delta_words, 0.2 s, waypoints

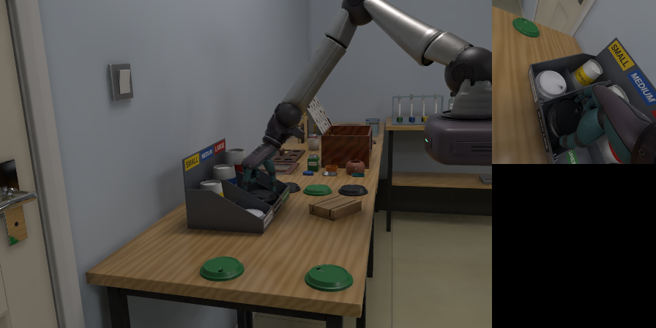R 19 364 1218, 1 100 0, -90 1 -43, 51, tips 14 2 125, 15 91 125, 6 45 67, -10 42 59, -22 40 53. Base. Camera 427, -1 22 97, 100 5 0

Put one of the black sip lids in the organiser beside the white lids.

R down 29 tipaway 0 close 15t500507501i500494500m500500500r500499501l500500500 B500500500
